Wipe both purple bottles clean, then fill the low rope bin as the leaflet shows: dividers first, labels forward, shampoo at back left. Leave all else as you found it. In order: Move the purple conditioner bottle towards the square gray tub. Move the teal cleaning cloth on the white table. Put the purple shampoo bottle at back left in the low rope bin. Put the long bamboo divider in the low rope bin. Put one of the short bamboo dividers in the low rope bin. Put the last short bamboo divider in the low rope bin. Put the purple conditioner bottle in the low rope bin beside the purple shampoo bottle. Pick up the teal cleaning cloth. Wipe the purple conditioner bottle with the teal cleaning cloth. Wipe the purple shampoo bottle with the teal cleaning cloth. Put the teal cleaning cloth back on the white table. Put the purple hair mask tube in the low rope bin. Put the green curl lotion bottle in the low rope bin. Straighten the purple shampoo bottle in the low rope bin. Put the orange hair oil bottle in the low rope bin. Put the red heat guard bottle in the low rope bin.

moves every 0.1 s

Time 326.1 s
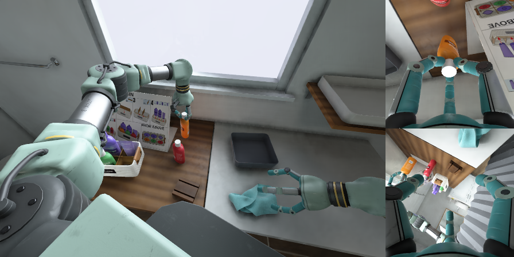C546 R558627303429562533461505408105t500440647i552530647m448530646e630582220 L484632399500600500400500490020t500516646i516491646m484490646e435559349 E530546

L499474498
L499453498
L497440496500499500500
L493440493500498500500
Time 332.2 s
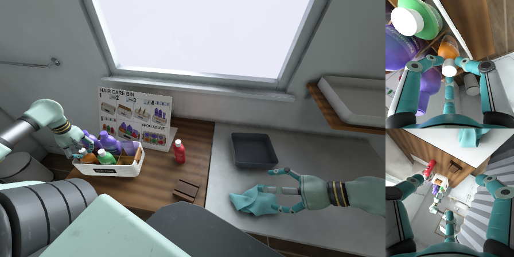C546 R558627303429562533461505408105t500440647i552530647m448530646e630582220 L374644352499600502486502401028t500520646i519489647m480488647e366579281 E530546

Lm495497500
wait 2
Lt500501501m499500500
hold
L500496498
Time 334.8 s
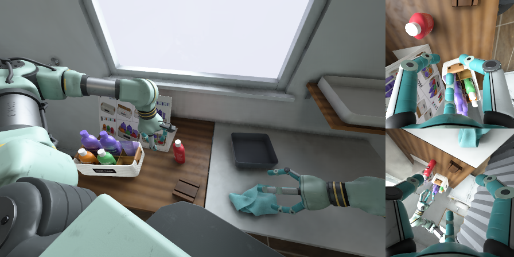C546 R558627303429562533461505408105t500440647i552530647m448530646e630582220 L459627354499600500511500401042t500529647i525485647m475486647e396547332 E530546

L553514535501497499500
L550513534501497499500
L535508523
L517503511
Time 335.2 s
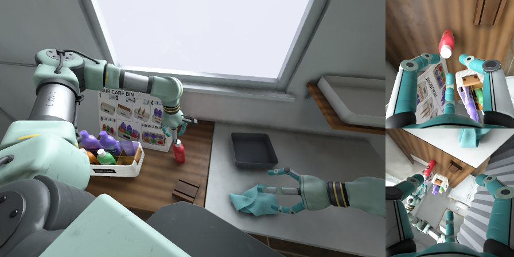C546 R558627303429562533461505408105t500440647i552530647m448530646e630582220 L476632366499600500515500401042t500529647i525485647m475486647e415547343 E530546

hold
hold
hold
hold
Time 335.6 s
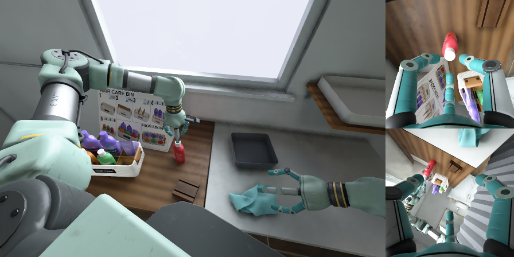C546 R558627303429562533461505408105t500440647i552530647m448530646e630582220 L478632367500600501515501401042t500529647i525485647m475486647e416547344 E530546

hold
L500499500
L499500500
hold
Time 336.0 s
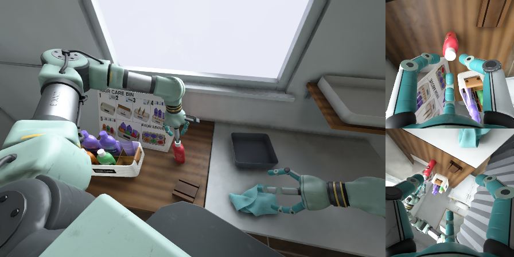C546 R558627303429562533461505408105t500440647i552530647m448530646e630582220 L477632367500600501515501401042t500529647i525485647m475486647e415547343 E530546

hold
hold
hold
L500508498
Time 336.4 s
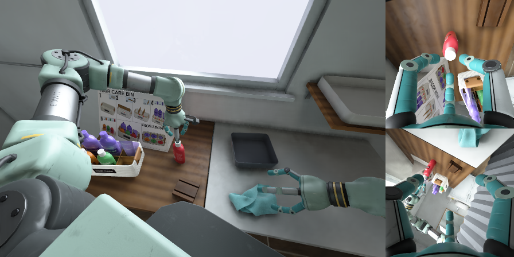C546 R558627303429562533461505408105t500440647i552530647m448530646e630582220 L477632367500600501515501401042t500529647i525485647m475486647e415548343 E530546

L500518497499500500500
L500524496
L500524497
L500522498
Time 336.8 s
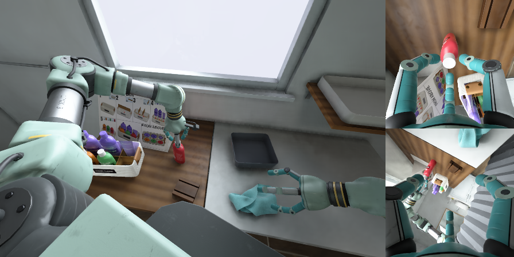C546 R558627303429562533461505408105t500440647i552530647m448530646e630582220 L477641366500600500515500401042t500529647i525485647m475486647e417552344 E530546

L499520498
L499512498
L500505499
L500500499500499500500
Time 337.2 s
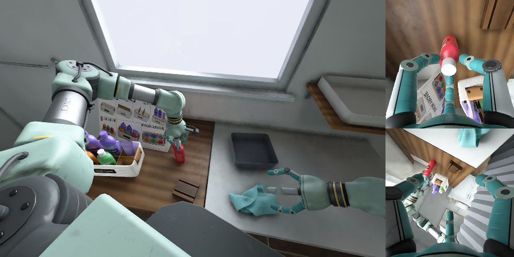C546 R558627303429562533461505408105t500440647i552530647m448530646e630582220 L477646366500600500515500401042t500529647i525485647m475486647e418555345 E530546

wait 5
L500498498
hold
hold
hold
Lt500494500i495503500m504502500
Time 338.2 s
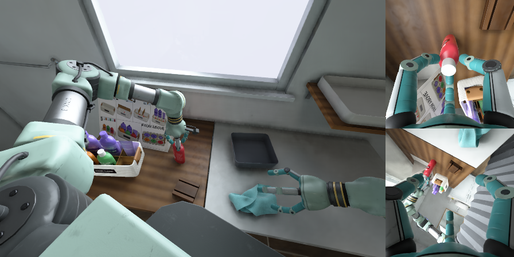C546 R558627303429562533461505408105t500440647i552530647m448530646e630582220 L477645366500600500516500401042t500529647i525485647m475486647e418555345 E530546

hold
Lt500494500m504502500
Lt500494500i495503500m504503500
Lt500494500i495503500m504503500
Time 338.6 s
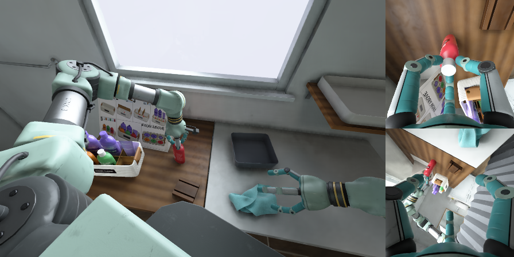C546 R558627303429562533461505408105t500440647i552530647m448530646e630582220 L477645366500600500516500401028t500520647i519489647m480489647e418555345 E530546

Lt500494500i495503500m504503500
Lt500494500i499501500m505502500
Lt500495498i493504497m506503498
Lt500485492i480511489m518510490
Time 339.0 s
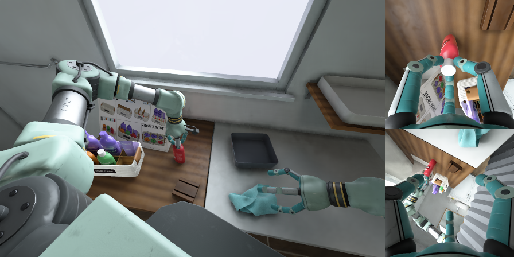C546 R558627303429562533461505408105t500440647i552530647m448530646e630582220 L477645366500600500516500401023t500517647i518490647m482490647e418555345 E530546

Lt500481488i474515483m524514484
L499498499i475514484
L499495500501501500500t500483490
L500489500t500483491e502493501
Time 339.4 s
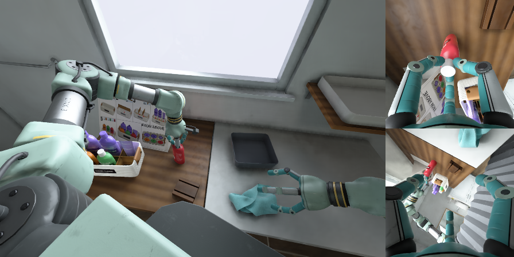C546 R558627303429562533461505408105t500440647i552530647m448530646e630582220 L477645366500600500515500401020t500515646i517490646m483490646e418555344 E530546

Re500499502 L500482499e501489500
L500472499
L500463498t500482490i474514483m525513484
L500465499t500480489i472516481m528515481
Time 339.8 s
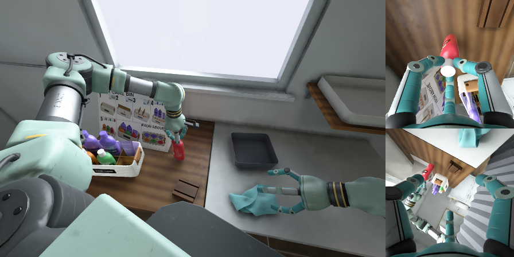C546 R558627303429562533461505408105t500440647i552530647m448530646e630582220 L477635366500600501515501401020t500515646i517490646m483491646e416549344 E530546

L500477499t500478487i469517477m530516478
Lt500477486i468518476m532517477
hold
L500498499i467517476
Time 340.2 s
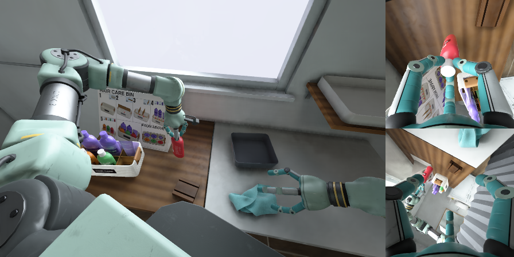C546 R558627303429562533461505408105t500440647i552530647m448530646e630582220 L477632366500600500515500401020t500515646i517491646m483491646e415547343 E530546

hold
L494487497500508500500
L484469495500521500500
L474454493500534499500
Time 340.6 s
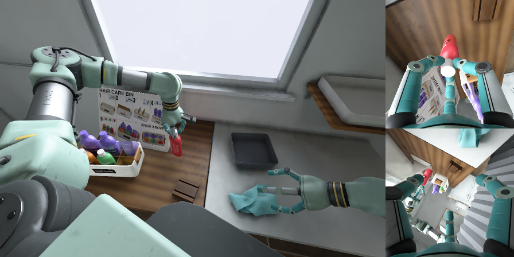C546 R558627303429562533461505408105t500440647i552530647m448530646e630582220 L474626365500600500500500400020t500515645i517491646m483491646e412545342 E530546

L469451491499540499500
L467455490499542500500
L466461490499543500500
L467467491500544500500
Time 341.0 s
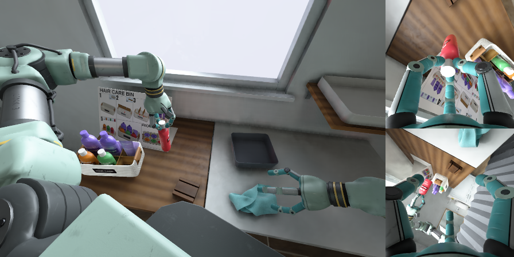C546 R558627303429562533461505408105t500440647i552530647m448530646e630582220 L462611363501600500450500414020t500515645i517491646m483491646e400542334 E530546

L466473491500544500500m532515477
L466479491500545500500
L465485490500545500500
L465490490499546500500
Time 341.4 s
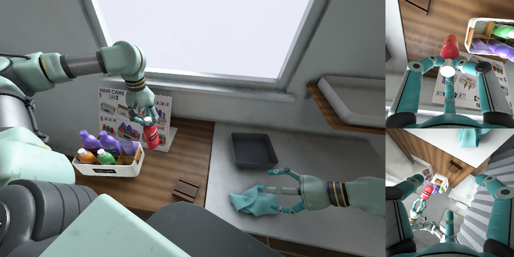C546 R558627303429562533461505408105t500440647i552530647m448530646e630582220 L450604360501600500412501453020t500514645i517491646m483491646e389545326 E530546

L464495490499546500500
L464498490500546499500
L463501489500546499500t500478487i466516475
L460504489500546499500
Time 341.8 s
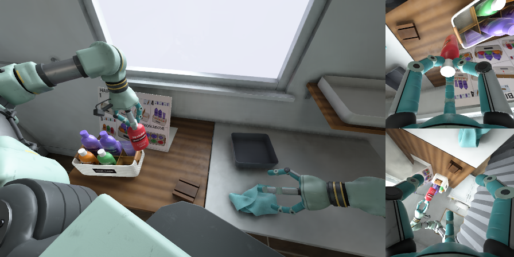C546 R558627303429562533461505408105t500440647i552530647m448530646e630582220 L437604356502600498400502509020t500514645i517490646m483491646e380550317 E530546

L458508488500545499500
L454514487500544499500
L451519487501543499500e479519463
L458519488501535500500e483519468
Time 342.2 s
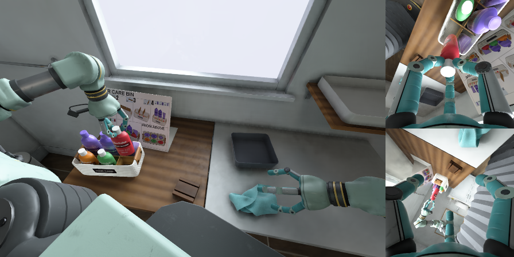C546 R558627303429562533461505408105t500440647i552530647m448530646e630582220 L420610352502600498419503559020t500514645i517490646m483491646e371555304 E530546

L476511492m533515476
L492502496500508500500
hold
L501498499
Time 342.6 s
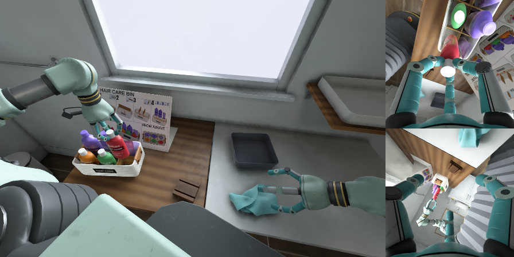C546 R558627303429562533461505408105t500440647i552530647m448530646e630582220 L416612351502600498427503568020t500514645i517490646m483490646e369559299 E530546

hold
L500504498500501500500
L500515498499503499500
L500527498499503499500
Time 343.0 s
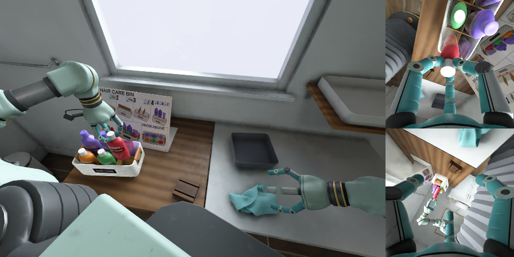C546 R558627303429562533461505408105t500440647i552530647m448530646e630582220 L416616351503600497428504569020t500514645i517490646m483490646e369559299 E530546

L500536498
L501541498500501499500t500479488i466516475
L501543498
L500542498
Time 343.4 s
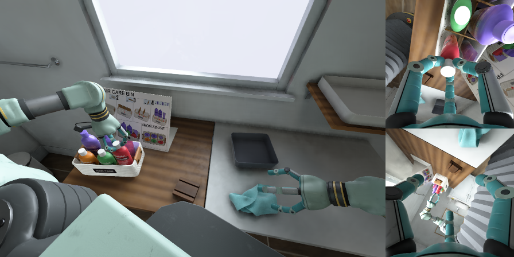C546 R558627303429562533461505408105t500440647i552530647m448530646e630582220 L416631351503600496429505570020t500514645i517490646m483490646e369559300 E530546

L500538498
L500532498
L500523499
L500514498
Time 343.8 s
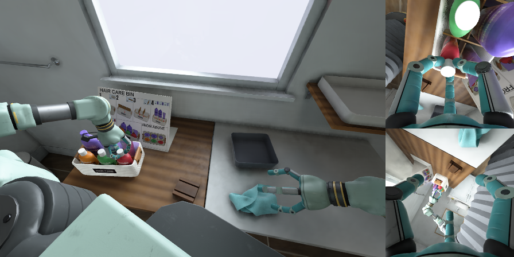C546 R558627303429562533461505408105t500440647i552530647m448530646e630582220 L416643351503600496429505570020t500514645i517490646m483490646e371558303 E530546

L500505499
hold
Lt500480489m534515475
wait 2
L500499498t500489495i481508490m519508490
Lt500499500i499500500m500501500
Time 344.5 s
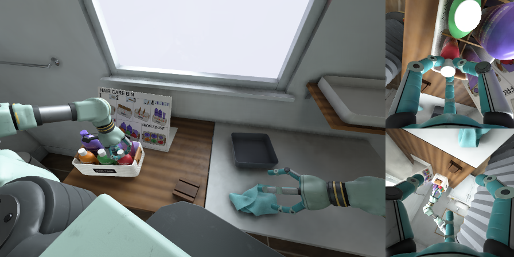C546 R558627303429562533461505408105t500440647i552530647m448530646e630582220 L416644351503600496429505570021t500515646i517490647m483490646e371558304 E530546

Lt500501500i501499500m499500500
Lt500503500i502499500m498499500
Lt500504499i502499499m498499499
Lt500510500i506497500m494497500
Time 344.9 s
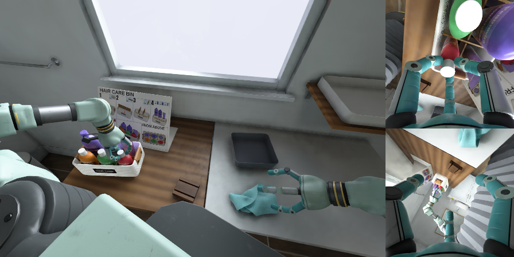C546 R558627303429562533461505408105t500440647i552530647m448530646e630582220 L416644351503600496429505570028t500519645i520488646m480488646e371558304 E530546

Lt500510501i507496500m492496500
Lt500508501i505498500m495497500
L501498499i502499500m499499500
hold
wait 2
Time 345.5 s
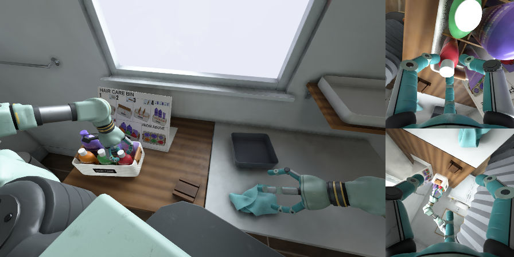C546 R558627303429562533461505408105t500440647i552530647m448530646e630582220 L416644351503600496429505570042t500529646i525485647m475485646e371558304 E530546

L500490499
L500476499
L506466502
L518466507501500501500
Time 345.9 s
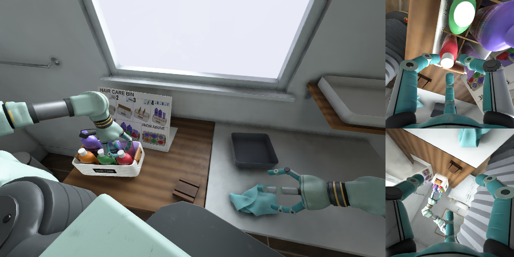C546 R558627303429562533461505408105t500440647i552530647m448530646e630582220 L417637352504600496429505570042t500529646i525485647m475485646e370558302 E530546

L532471513
L544477519501500502500
L550481521502500502500
L553482522
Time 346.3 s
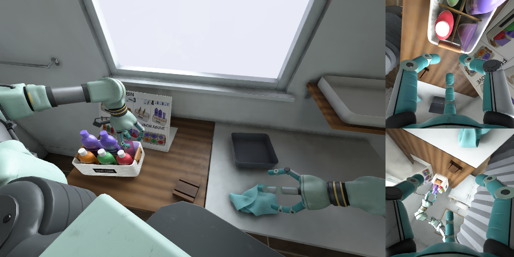C546 R558627303429562533461505408105t500440647i552530647m448530646e630582220 L432629359501600498429502570042t500529646i525485647m475485646e377554314 E530546

L553482521502500501500
L553482521502500501500
L543485516
L526491508
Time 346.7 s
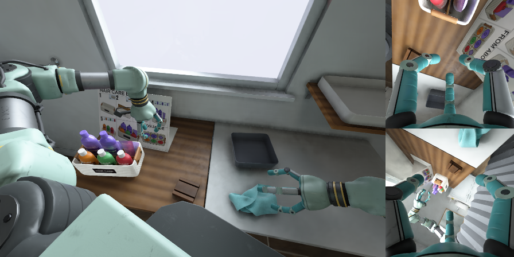C546 R558627303429562533461505408105t500440647i552530647m448530646e630582220 L449623366500600500429500570042t500529646i525485647m475485646e390549328 E530546

hold
L501498499
hold
hold
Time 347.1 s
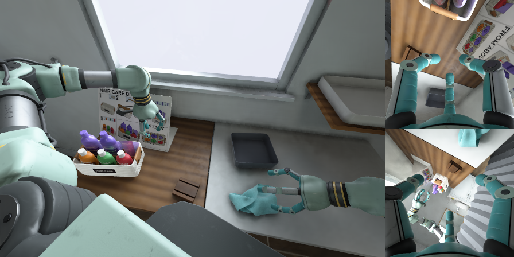C546 R558627303429562533461505408105t500440647i552530647m448530646e630582220 L450623367500600500429500570042t500529646i525485647m475485646e392548329 E530546

hold
hold
hold
hold
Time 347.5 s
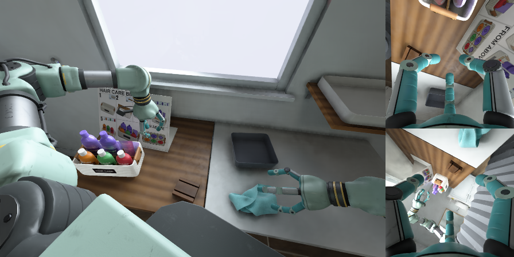C546 R558627303429562533461505408105t500440647i552530647m448530646e630582220 L450623367500600500429500570042t500529646i525485647m475485646e392548329 E530546

hold
hold
hold
hold
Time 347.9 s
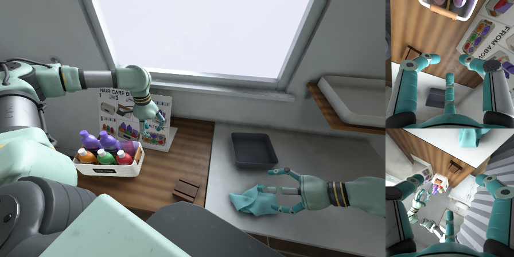C546 R558627303429562533461505408105t500440647i552530647m448530646e630582220 L450623367500600500429500570042t500529646i525485647m475485646e392548329 E530546

hold
hold
hold
hold
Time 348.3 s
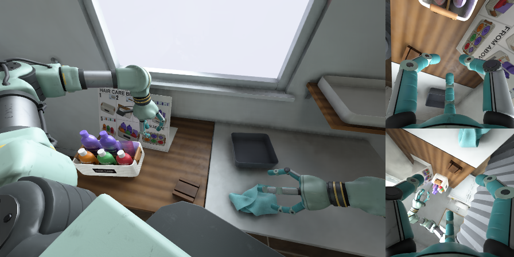C546 R558627303429562533461505408105t500440647i552530647m448530646e630582220 L450623367500600500429500570042t500529646i525485647m475485646e392548329 E530546

done
